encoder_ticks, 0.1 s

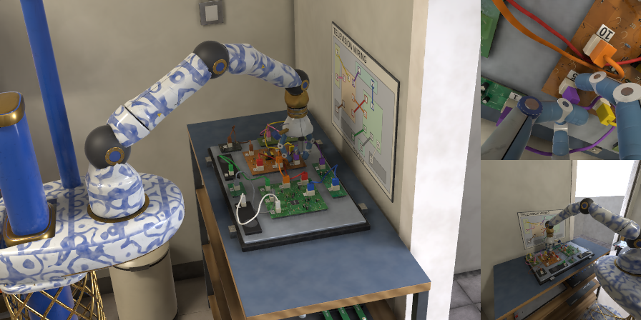R joints -16 56 10 68 -10 56 -62, 606 218 55, 0 0 -100, 1 100 0, 34, tips 0 22 120, 23 13 147, -23 13 147. Torso joints 589. Base. Camera 122 -1495 1053, 15 86 -49, 98 -21 -6
1861,2689,2160,2824,1934,2686,1342,34,0,22,120,23,13,147,-23,13,147,589,0,0,2048

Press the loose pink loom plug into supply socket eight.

1859,2691,2160,2824,1933,2685,1344,30,0,13,128,23,13,147,-23,13,146,589,0,0,2048
